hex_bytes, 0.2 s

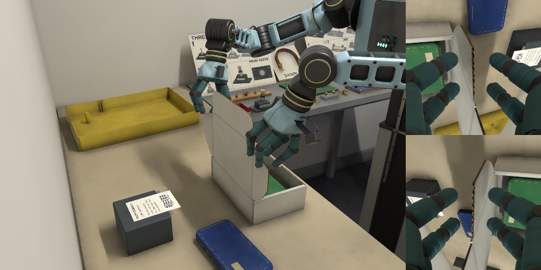R 2 392 937, -18 92 -35, 90 30 31, 30, tips 19 -23 131, 19 23 131, -19 23 131, -19 -23 131. L 121 391 664, -38 92 10, -84 -30 -45, 30, tips 19 24 131, 19 -23 131, -19 -23 131, -19 23 131. Base. Camera 607, -1 45 89, 100 3 0

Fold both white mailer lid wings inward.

8218468E5800800800BBA8008008008008008008008008008008008008277BC8EC800800800BAC800800800800800800800800800800800800800800800
